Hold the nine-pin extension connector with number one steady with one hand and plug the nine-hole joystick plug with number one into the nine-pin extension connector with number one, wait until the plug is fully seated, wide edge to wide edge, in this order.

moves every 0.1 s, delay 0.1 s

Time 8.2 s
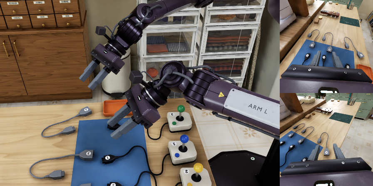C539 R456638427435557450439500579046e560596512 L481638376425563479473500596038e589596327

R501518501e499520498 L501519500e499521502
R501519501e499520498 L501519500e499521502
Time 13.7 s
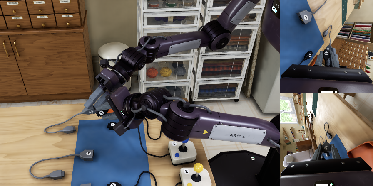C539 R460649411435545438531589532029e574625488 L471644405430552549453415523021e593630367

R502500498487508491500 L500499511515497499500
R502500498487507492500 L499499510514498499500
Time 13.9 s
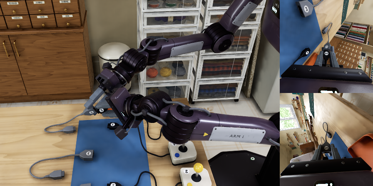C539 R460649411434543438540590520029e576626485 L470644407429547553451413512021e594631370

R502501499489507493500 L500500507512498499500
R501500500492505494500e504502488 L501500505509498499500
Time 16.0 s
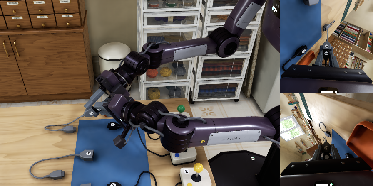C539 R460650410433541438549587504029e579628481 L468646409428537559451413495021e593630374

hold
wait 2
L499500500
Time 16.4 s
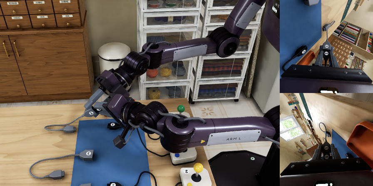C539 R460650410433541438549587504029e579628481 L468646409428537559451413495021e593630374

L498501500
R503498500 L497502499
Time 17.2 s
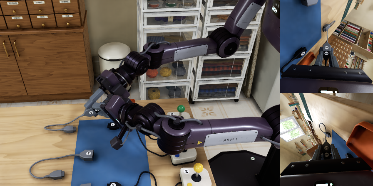C539 R460650411432541439549587504029e580628481 L466646410429537560451413496021e591630373

R510494498 L493504497
R510494498 L492504497
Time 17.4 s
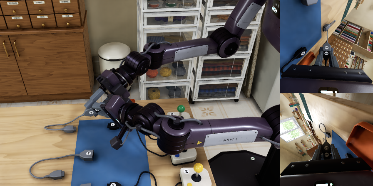C539 R460650411432541440549587504029e580628481 L466646410429537560451413496021e591629373

hold
hold
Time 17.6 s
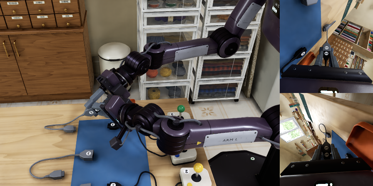C539 R460650411432542440549587504030e580628481 L466647410429537561451413496021e591629373

hold
hold
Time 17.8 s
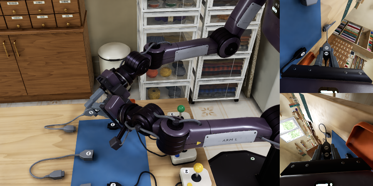C539 R460650411432542440549587504030e580628481 L466647410429537560451413496021e591629373

hold
hold
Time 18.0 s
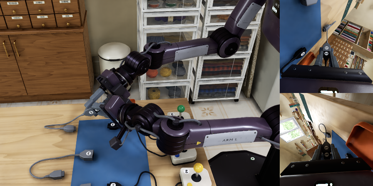C539 R460650411432542440549587504029e580628481 L466647410429537560451413496021e591629373

hold
hold
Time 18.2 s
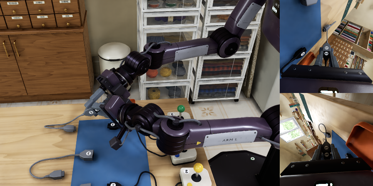C539 R460650411432542440549587504029e580628481 L466647410429537560451413496021e591629373

hold
hold
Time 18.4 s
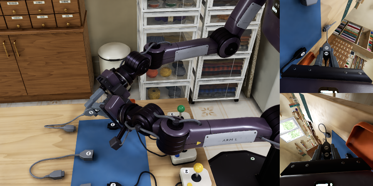C539 R460650411432542440549587504029e580628481 L466647410429537560451413496021e591629373

hold
R508495497 L495502497
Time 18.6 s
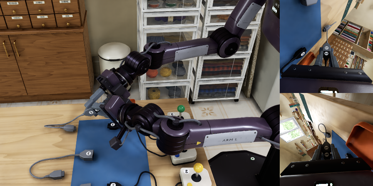C539 R460650411432542440549587504029e580628481 L466647410429537560451413496021e591629373

R506496497 L497501497
R504498498 L499500498
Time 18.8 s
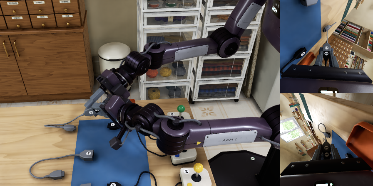C539 R460650410432541439549587504029e579628481 L466646409429537560451413496021e591630373

R502499499 L501499500
R501499501 L502498501
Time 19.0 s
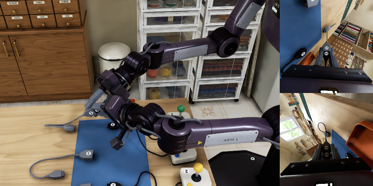C539 R460650410433541438549587504029e579628481 L466647409428538559451413496021e592630373

R500499501 L503498501
R499500501 L503498501
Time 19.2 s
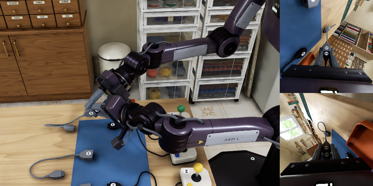C539 R461650410433541438549587504029e579628481 L467646409428538558451413496021e592630373

hold
hold
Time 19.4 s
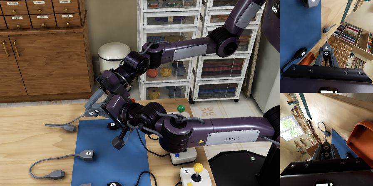C539 R460650410434541437549587504029e579627481 L467646409427538558451413495021e592630373

hold
hold
L501499500500500500500
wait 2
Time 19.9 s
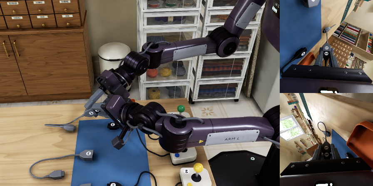C539 R460650410434541437549587504029e579627481 L466647409427538558451413495021e592630373

hold
L501499500
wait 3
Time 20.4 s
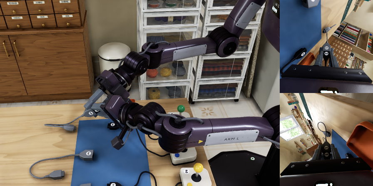C539 R460650410433541438549587504029e578627481 L466647409428538558451413495021e592630373

hold
L502499500500500500517
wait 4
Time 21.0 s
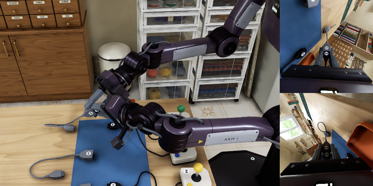C539 R460650410433541438549587504029e579627481 L466647409428538558451413495029e592630373

hold
hold
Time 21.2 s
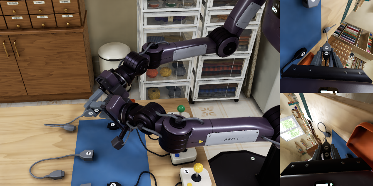C539 R460650410433541438549587504029e578627481 L466647409428538558451413495038e592630373

hold
L504497497
L509494491
L513492487498502502500
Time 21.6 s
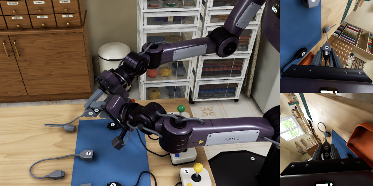C539 R460650410433541438549587504029e578627481 L467646408428538558451413495038e594630372

L514491487493505505500
R501499500502500501500 L513491488490507507500
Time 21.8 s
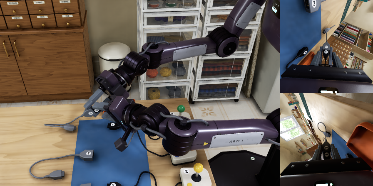C539 R460650410433541438549587504029e578627481 L470644405428538558453412499038e595631369

R501499500505498502500 L512491489488508508500
R501498501509497503500 L511491490487509509500
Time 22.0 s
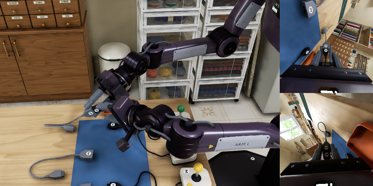C539 R460650410433541438548587506029e578627481 L473642402429539559458410509038e596631365

R501499501512496505500 L512490492487509509500
R501499501514495506500 L512489492487509509500
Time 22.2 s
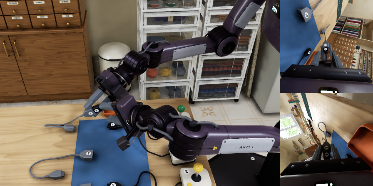C539 R460650410433544440545588515029e577627483 L475640400430540560466409521038e597630361

R501498501515494506500 L512489492487508508500e500497487
R500498501516494506500 L512488493487508508500
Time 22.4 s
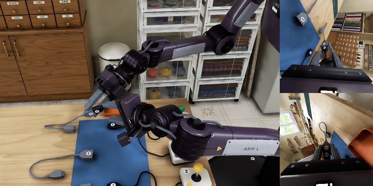C539 R460650410434548442540588526029e575626485 L478638398432542560473409533038e598630358

R500499502516495506500 L513488493487509509500
R500499502515495506500 L513487493487509509500
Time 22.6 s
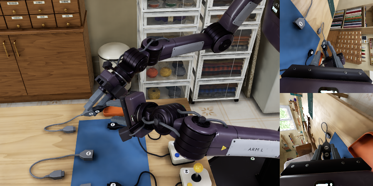C539 R460650410434552446535585539029e573625487 L480636396433543560482412543038e598629355

R500499501515495506500 L513486494488509508500
R500499501515495506500 L512487496489508507500
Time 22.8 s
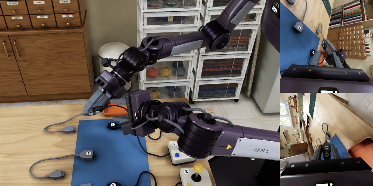C539 R459650410433555449529582550029e571623488 L483633394434545560491415553038e599628351

R500500501515494506500 L509490497491506506500
R500501502515494506500 L506494499495503504500
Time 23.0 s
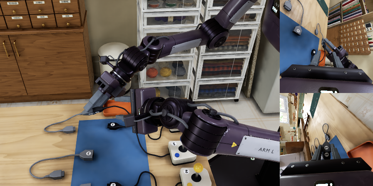C539 R459650410433557453523576560029e568622490 L485630393435546560498420560038e599627348

R500501502515495506500 L503497500498501502500
R500501502515495506500
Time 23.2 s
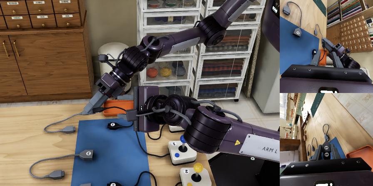C539 R459650411432560457517570570029e566620491 L486630393435546560501422562038e600627348

R500501502515495506500e491493501
R500502501515495506500
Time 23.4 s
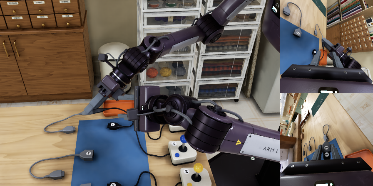C539 R459651411431561462511561578029e564619492 L486629393435547560501422562038e600627348

R500503501515495506500
R500503502516494506500
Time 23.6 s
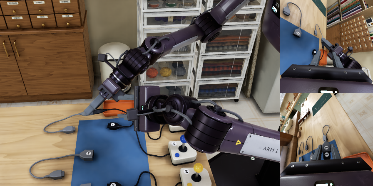C539 R458651411429562466505552585029e562617493 L486629393435546560501422562038e600627348

R500503502516494506500
R499503502515495506500
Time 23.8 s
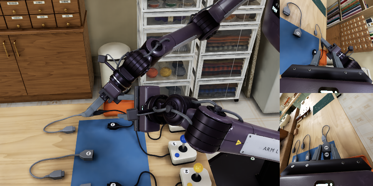C539 R458653411428563472497538592029e560615493 L486629393435546560501422562038e600627348

R500505501515495506500
R500506501515495506500
